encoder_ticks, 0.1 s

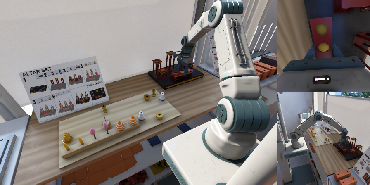R joints 29 44 8 84 -4 50 -111, 609 -232 80, 4 2 -100, 100 0 4, 56. Torso joints 436. Base. Camera -99 413 587, 74 -30 -60, -41 -91 -6
2373,2554,2134,3008,2001,2614,787,56,436,0,0,2048

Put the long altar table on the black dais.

2386,2553,2144,3018,2010,2596,776,51,436,0,0,2048
